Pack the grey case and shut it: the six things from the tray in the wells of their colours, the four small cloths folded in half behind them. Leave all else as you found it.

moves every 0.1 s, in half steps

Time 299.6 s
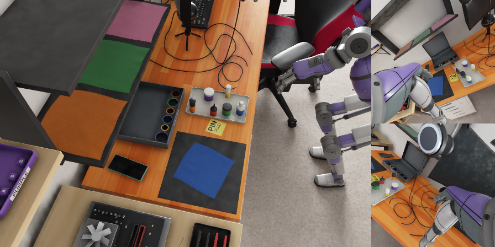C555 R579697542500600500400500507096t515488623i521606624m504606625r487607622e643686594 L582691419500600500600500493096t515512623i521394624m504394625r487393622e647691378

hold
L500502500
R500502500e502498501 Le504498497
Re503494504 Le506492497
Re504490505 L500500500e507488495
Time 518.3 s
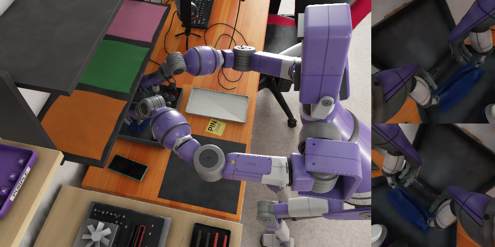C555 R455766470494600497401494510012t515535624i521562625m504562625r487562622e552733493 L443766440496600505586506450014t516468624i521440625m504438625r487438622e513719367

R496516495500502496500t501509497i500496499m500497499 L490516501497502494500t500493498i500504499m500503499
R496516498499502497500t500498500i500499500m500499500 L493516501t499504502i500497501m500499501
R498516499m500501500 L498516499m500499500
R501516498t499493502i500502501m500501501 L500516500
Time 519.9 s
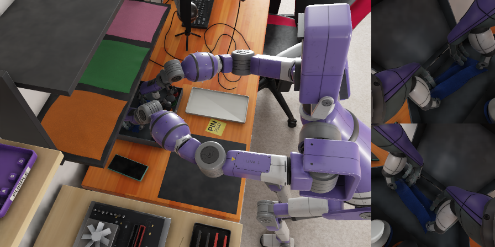C555 R454775469496600497401497512030t515524624i521569625m504569625r487570622e551736491 L442775440498600504586503449032t515476624i521431625m504427625r487430621e515723371

Lm500503500
hold
L503500499
hold
Rt500497500i500503500m500503500r500503500 Lt500503500i500497500m500497500r500497500
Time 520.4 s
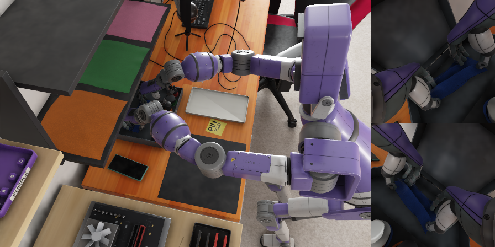C555 R454775469496600497401497512030t515524624i521569625m504569625r487570622e551736491 L442775440498600504586503449030t515476624i521431625m504430625r487430621e515723371

Rt500492500i500509500m500508500r500509500 Lt500509500i500491500m500492500r500491500
Rt500491500m500509500 Lm500492500
Rt500494500
hold
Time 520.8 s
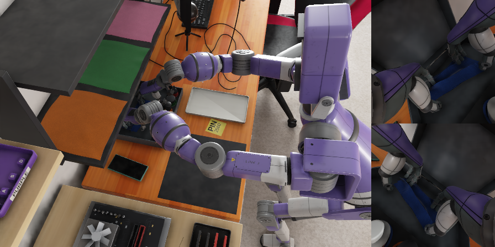C555 R454775469496600497401497512047t515516624i521577625m504578626r487578622e551736491 L442775440498600504586503449047t515484624i521422625m504422625r487422622e515723371

hold
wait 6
L503500499
hold
hold
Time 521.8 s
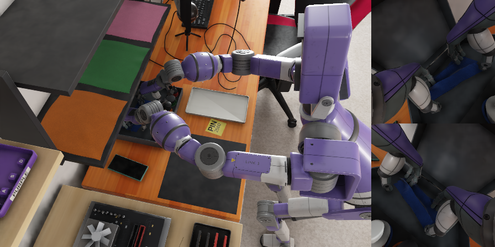C555 R454775469496600497401497512048t515516624i521578625m504579626r487578622e551736491 L443775440498600504586503449048t515485624i521422625m504422625r487421621e515723370

hold
R502492501 L500492500
R502486501501500503500 L500484500501500503500
R502482501 L503480499
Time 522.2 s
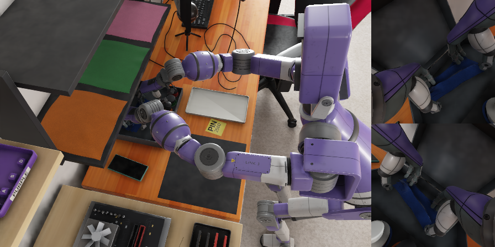C555 R454773469495600497401495512048t515516624i521578625m504579626r487578622e552735492 L443773440497600504586505449048t515485624i521422625m504422625r487421621e514723369

R502482501501500503500 L504482497501500503500e495488484
R504474502502498505500 L508474498504498505500e493484471
R507468504500496509500 L515468497505496507500
R509462505501496510500 L517464493506496510500
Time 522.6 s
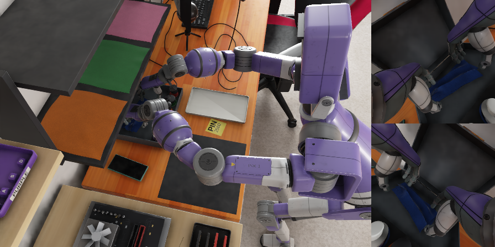C555 R455767470490599498401490510048t515516624i521578625m504579626r487578622e553734494 L445767439492599507587510451048t515485624i521422625m504422625r487421621e513720363

R510466503501496510500 L516464495505496507500
R510464503501496510500 L516464495505496507500
R510468503500496509500 L515468497504496509500
R505478503499496506500 L511480497
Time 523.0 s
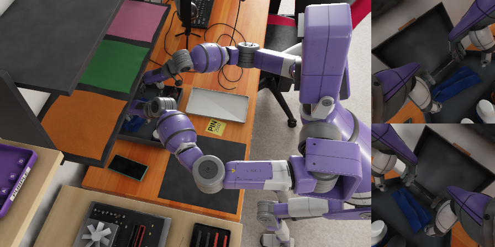C555 R457760471483598498402483507048t515516624i521578625m504579626r487578622e556733499 L448760438486598510587517454048t515485624i521422625m504422625r487421621e512718356

L503492499502500501500
hold
L500502500
R504498497501500503500t500497500i500503500m500502500r500503500 L505498498499498502500t500502500i500498500m500497500r500497500
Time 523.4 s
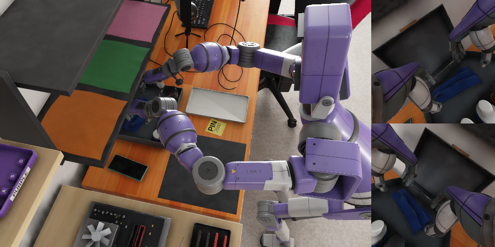C555 R457759471482598498402483506048t515515624i521578625m504579626r487579622e557733499 L448759438486598511587518454048t515485624i521422625m504422625r487421621e512718355

R524480490503502511500t500496500i500504500m500503500r500504500e521510516 L527480488503492511500t500504500i500496500m500496500r500496500
R548460483505502521500e540516531 L549460477507484520500
R559448480503500527500 L561450472507482524500i500498500
R557448479503500527500 L563448473506482526500
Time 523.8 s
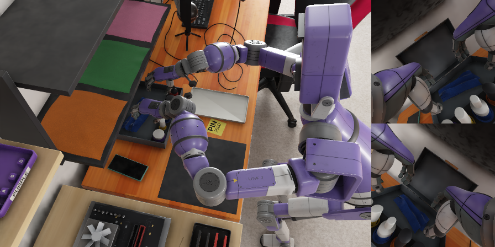C555 R466751467467594501406467506055t515512624i521582625m504581626r487582622e564735505 L458750434470594513588533465055t515488624i521418625m504418625r487418621e513718346

R548446478503500524500 L552444471509488525500
R541440475503500524500 L541440467509496525500e506486455
R538436473503500524500 L536438467508498523500e507482458
R537438474501500523500 L536436467506500522500e509482459
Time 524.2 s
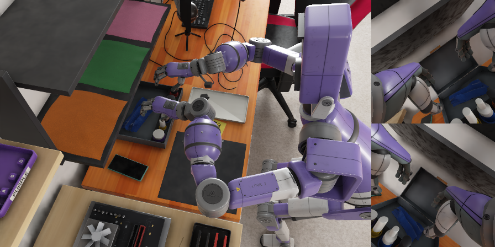C555 R475737462449586503414449506055t515512624i521582625m504581625r487582622e570735509 L467737427452586517581551472055t515488624i521418625m504418625r487418621e514716337

R536438476501500523500 L535436469506500522500e508484464
R534438475501500523500 L531438469506500522500e509484462
R524432477500500521500 L522434469506500519500e509480466
R513428480500500516500 L511428472506500515500e509474471
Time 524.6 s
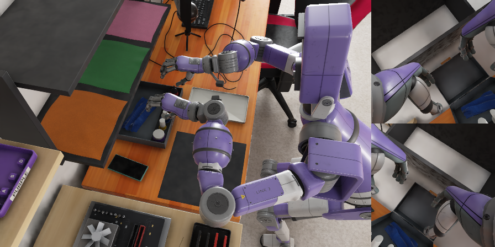C555 R480722457436577503423436505055t515512624i521582625m504581625r487582622e571734510 L472722420440577522572564474055t515488624i521418625m504418625r487418621e516712329

R506426481502500513500 L505426473505500512500e509472475
R506424481502500513500 L504424472504500514500e510472474
R506426481501500514500 L503426470504500514500e512474474
R505424482500500513500 L504424472505500512500e512474474
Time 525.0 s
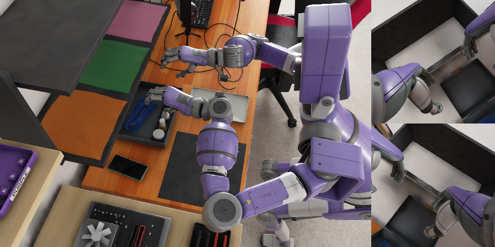C555 R481706453429570504430428505055t515512624i521582625m504581625r487582622e564729508 L472705414433570524566572477055t515488624i521418625m504418625r487418621e518706323

R494428490500500509500 L492430482502500508500e508472486
R483436498 L481436492e504468497
R476438503501500503500 L475438496501500503500e503468504
R478442502 L477442496
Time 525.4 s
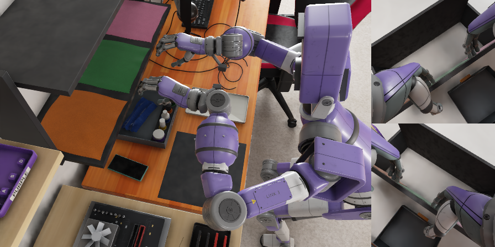C555 R478693452427568504432426505055t515512624i521582625m504581625r487582622e558722504 L469693412431568525564574477055t515488624i521418625m504418625r487418621e519699321

R488466500 L488464498
R496488500 L496486500
R499498502499500502500
hold
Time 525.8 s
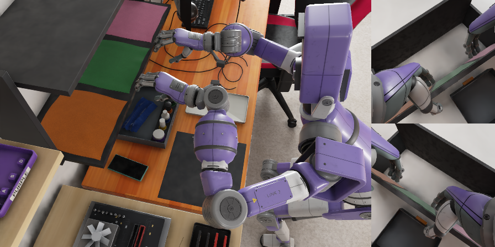C555 R477688452426567504433426505055t515512624i521582625m504582625r487582622e557719503 L467688412430567525563574477055t515488624i521418625m504418625r487418621e519697322

R497502501 L497502501
R485504503 L483504502
R469506506 L467508507
R462506507 L458508509
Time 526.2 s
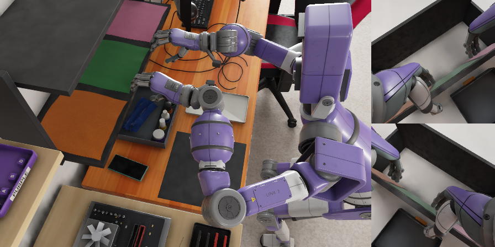C555 R472689453426567504433426505055t515512624i521582625m504582625r487582622e556719503 L463689413430567525563574477055t515488624i521418625m504418625r487418621e519698323

R462506507 L458508509
R466504509 L462508507
R466504509 L464508508
R477506505 L477508505e497502505
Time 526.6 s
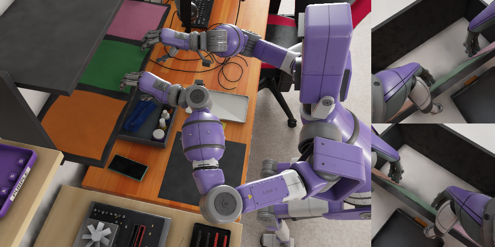C555 R465690455426567504433426505055t515512624i521582625m504582625r487582622e555720501 L455691415430567525563574477055t515488624i521418625m504418625r487418621e517700326

R489510503 L487508502e500498500
R497510501 L496508500
R497508501 L497508501
R496512500 L495512502
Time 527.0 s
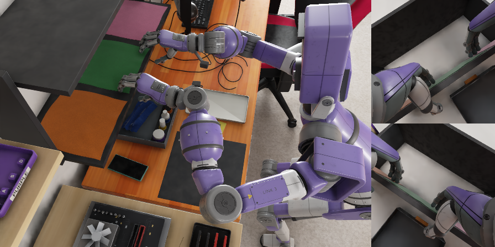C555 R464692455426567504433426505055t515512624i521582625m504582625r487582622e555721501 L453693415430567525563574477055t515488624i521418625m504418625r487418621e517701326

R495510502 L495510502
hold
L500502500
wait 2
R500502500 L500502500i500501500m500501500
L500504500
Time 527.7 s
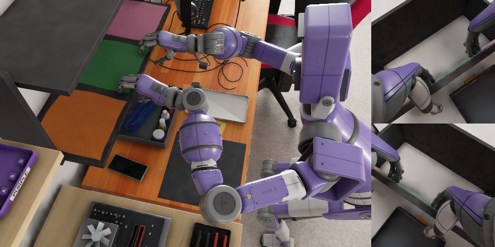C555 R463693455426567504433426505055t515512624i521582625m504582626r487582622e555722501 L453694415430567525563574477056t515488624i521417625m504417625r487418621e517701326

R498504499
R500504500t500502500i500498500m500498500r500498500 L500506500t500498500i500503500m500503500r500502500
Rt501506500i500497500r500494500 L500504500t501494500m500502500r500505500
R500500500t500503500i500498500r500498500 L503502499t500498500i500502500r500502500
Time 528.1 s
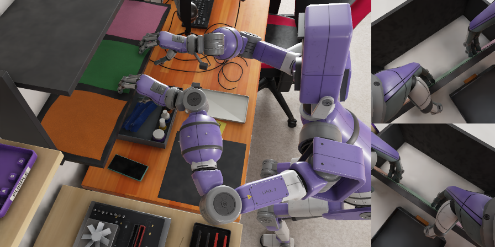C555 R463693455426567504433426505054t515514624i521582625m504582626r487580622e555722501 L453694415430567525563574477055t515487624i521417625m504417626r487419621e517702326

R503500499t500504500r500496500 L503500499t500497500i500505500m500505500r500502500
R503498499t501512498i500492499m500495499r500497500 L504500500t500496500i500503500m500502500r500502500
R503498499t500502500i500495500m500494500 L504498500t501483498i500510499m500505499
R503498499t500501500i500495500r500497499 L505498498t500497500i500504500m500505499r500504500
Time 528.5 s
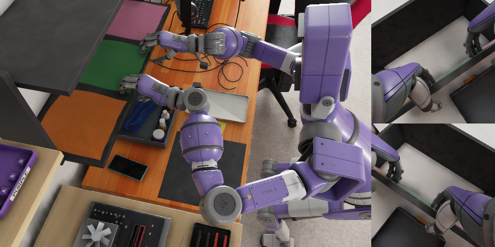C555 R464693455426567504433426505041t516522623i521578625m504579625r487576622e555721501 L454693415430567525563574477046t515480624i521419625m504419626r487422622e517702326

R503498499i500495500m500495500 L505498498t500500501i500505500m500505500
R503498499t500506500i500496500m500498499r500497500 L504498497t499504501i500505500m500505500r500505500
R504498500t500500501i500498500m500497499 L503498499m500505500r500503500
R504498500t500503500i500495500m500495500r500496500 L503498499t500497500i500505500m500505500r500504500
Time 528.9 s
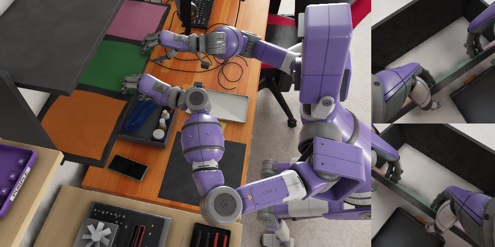C555 R465692455426567504433426505038t515523624i521576625m504576625r487573622e555721501 L455692415430567525563574477041t515479625i521423625m504423625r487427622e517701325

R503496499t500501500 L504498500i500505500m500505500
R503496499t500504500i500495500m500495500r500496500 L505498498t500496500i500505500m500505500r500504500
R503498499i500495500m500494500 L505498498i500506500m500506500
R503498499t500506499i499495499m500497499r500496500 Lt500496500i500506500m500506500r500504500
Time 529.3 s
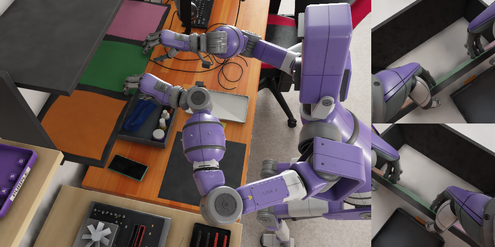C555 R465691455426567504433426505032t515525624i521571626m504571626r487569622e555721501 L456692415430567525563574477033t515475625i521427626m504427626r487431622e518701325

R503498499t500501500i500497500m500498500r500498500 L503498499i500506500m500506500
R503498499t500504500i500495500m500494500r500496500 L505498498t500494499i499505499m500504499r500504500
R504498500m500495500 Lt501482495i499512497m500508497r500504500
R504496500t500503500i500494500m500494500r500496500 L504500500t500496500i500507499m500507499r500504500
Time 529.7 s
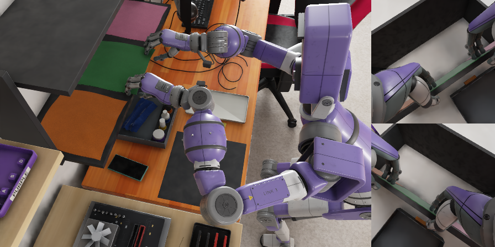C555 R466691454426567504433426505024t515529624i521568626m504568626r487565622e555720502 L457691414430567525563574477021t515468623i521432625m504431626r487435622e518700325

Rt500502499i500497499m500497499r500495500 L504498500i500505500
R502498501t501513496i499491497m500495498r500495500 L503500499i500498500m500504500
Rt499500500i500498499m500498499r500499500 Lt500497499i500504499m500503499r500503500
Rt500508498i499493499m500496499r500497500 L500502500t501488497i500508498m500505498r500503500
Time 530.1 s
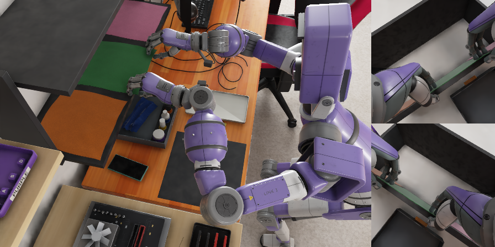C555 R467690454426567504433426505012t516537622i521563624m504564625r487560622e555720502 L458690414430567525563574477018t515467624i521434625m504434626r487438622e518700325

Rt501514495i499488497m500494498r500498500 Lt500501500i500502500m500502499r501500500
Rt503523491i499484495m501492497 L500502500t500498500i500501500m500503499r500501500
Rt500494502i501500500m500501500r500501500 Lt499508502i500499500m500503500r500498500
Rt499493503i500499500m500500501r500498500 Lt500499500i500502500m500501500r500501500
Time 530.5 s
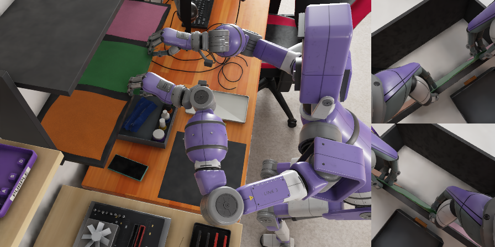C555 R467689454426567504434425505000t516546620i521559624m504561624r487559622e555720502 L458690414430567525563574477013t515464623i521436625m504435625r488440622e518700325

R498506499t500495502i500498499m500499500 Lt501494498i500505499m500503499r500501500
Rt500500501i500497499 Lt500503500i500503500m500503499r500499500
Rt500499501i500498500m500499500 Lt500505501i500503500m500504500r500498500
Rt500497501i500499500
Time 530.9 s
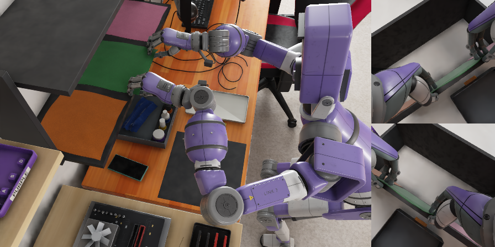C555 R467690454426567504433425505006t516540622i521560624m504561624r487557622e555720502 L458690414430567525563574477012t515463623i521437625m504436625r488439622e518700325

Rt500496501r500499500 Li499503500m500504500
Ri500499500 Lm500504499
Li500504499m500505498
Rt500498500
Rt500502500i500498500 Lt500498500i500507499m500504499r500503500
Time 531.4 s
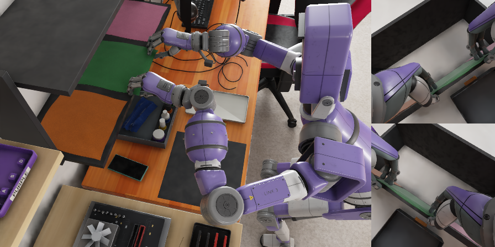C555 R467690454426567504433425505010t516535624i521560625m504561625r487557622e555720502 L458690414430567525563574477015t515468624i521438626m504437626r488438622e518700325

R497504501t501513496i499491498m500495499 L498504499t500495500m500502499r500505500
R500502500t503526489i499484494m500492497 L500504500i500502499r500505500
R500502500t504532483i499479491m501489496r500498500 L500504500t500496500i500501499r500505500
R500502500i499480491m501489495 L500502500t500496500m500501500r500505500
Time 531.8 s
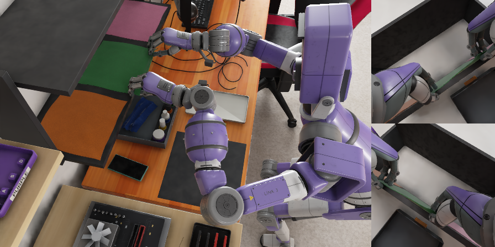C555 R467689454426567504434425505000t516545621i521556624m504559625r487556622e555719502 L458690414430567525563574477010t515463624i521438626m504437625r488443622e518700325

L500500500t500496500m500501500r500501500
R500502500r500499500 L500500500t500496500r500500499
R500500500t503525485m500488495r500498500 L500498500t500496500
Ri498481491 Lt500495500
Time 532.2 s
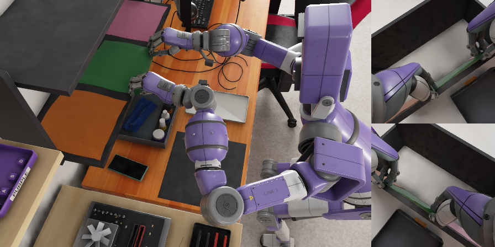C555 R468689454426567504433426505000t517546621i521556624m504559625r487554622e555719502 L458690414430567525563574477006t515459624i521438626m504438626r487443621e518700325

R500500500t503526485 L503498499t500495500
R503500499 L503498499
Rt502526485i495482492 Li500501500m500501500
L502498501t501487494i499509497m500505498r500501500
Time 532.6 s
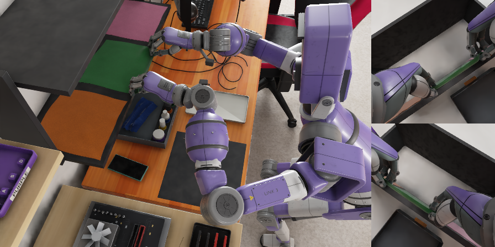C555 R468688454426567504433426505000t518547621i526554624m504557624r487553622e555719502 L459689414430567525563574477001t516454625i521439626m504438626r487443621e518699325

R500502500r500499500 Lt503474485i499517493m500509496r500503499
Rt501525485i492484493m500490496 L500500500t505466478i499523490m500512495r501505498
Rm500491497 Lt505468480
Rt503522487r500499500 Lm501508496
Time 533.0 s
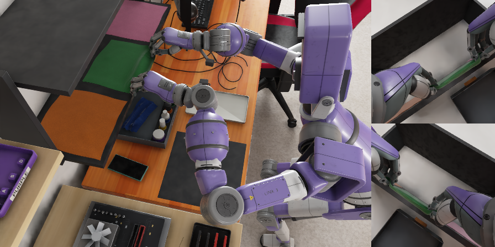C555 R468689454426567504433426505000t517551619i527552624m503553623r487552622e555719502 L459689414430567525563574477000t517447621i527442625m503443624r488447620e518699325

Rt503522487i493484492m501492497r500498500 Lt503474483i492518492
Ri493484492 Lt503474483m501508496
Rt504522487i494482491m501491496 Li493518492
Ri498477489 L497502494500498500500i498521491
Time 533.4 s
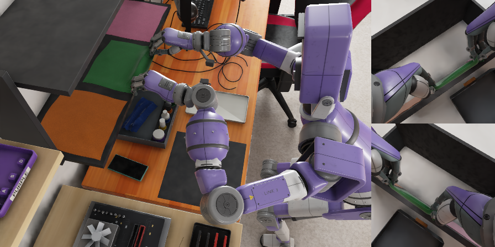C555 R468689453426567504433426505000t515552619i522556625m503553624r487550622e555719502 L459689415430567526563574477000t514445620i521441625m504443624r488448619e518699325

R504498505r500499500e500504500 L501500494
R512492502e500502500 L508492493
R518486501502500501500t504522486 L515486493
R522482498501500503500 L519482490501498503500
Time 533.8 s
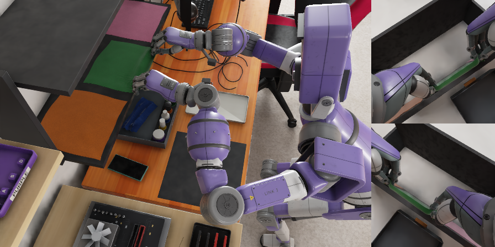C555 R470687453426567504433426504000t515552619i523555625m503552624r487549622e555719502 L461687414430567525563574477000t514445620i522441625m504443624r488448619e518698325

R523482499 L519480490e507484488
R522482501 L519480490
R518486501 L514484492
L506492494
